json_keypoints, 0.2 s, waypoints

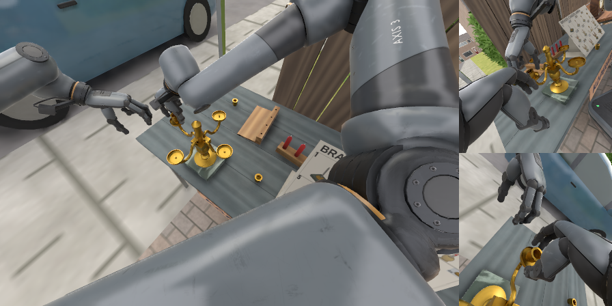R 539 -1 208, -3 -3 -100, 89 45 -4, 47, tips 17 15 123, 26 78 124, 6 78 124, -13 40 67. L 553 128 205, -26 -19 -95, 0 98 -20, 67, tips 17 -5 124, 27 -88 125, 6 -88 125, -13 -41 67. Base. Head -23 59. Camera 112 -27 600, 47 -20 -86, -39 -92 0
{"right": {"points": [541.9, 2.9, 328.3, 509.0, -16.2, 209.6, 568.6, 14.3, 207.1], "thumb": [17.0, 14.9, 123.2], "index": [26.4, 78.3, 124.1], "middle": [5.6, 78.3, 124.5], "ring": [-13.1, 40.2, 66.7]}, "left": {"points": [583.8, 150.9, 318.7, 553.2, 170.9, 196.4, 553.1, 85.5, 213.5], "thumb": [16.8, -4.6, 123.7], "index": [27.3, -88.2, 125.0], "middle": [5.6, -88.3, 124.7], "ring": [-13.1, -40.5, 66.7]}, "base": [0.0, 0.0, 0.000], "head": [-0.400, 1.032]}

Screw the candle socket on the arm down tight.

{"right": {"points": [544.0, 1.5, 328.3, 518.3, -26.6, 209.7, 562.9, 23.1, 207.1], "thumb": [17.3, 14.7, 123.1], "index": [26.8, 77.9, 123.9], "middle": [5.6, 78.2, 124.5], "ring": [-13.3, 40.0, 65.8]}, "left": {"points": [583.5, 150.9, 319.1, 553.0, 171.0, 196.7, 552.8, 85.3, 213.9], "thumb": [17.1, -4.6, 123.8], "index": [27.0, -88.4, 125.0], "middle": [5.6, -88.1, 124.7], "ring": [-13.3, -40.6, 65.8]}}
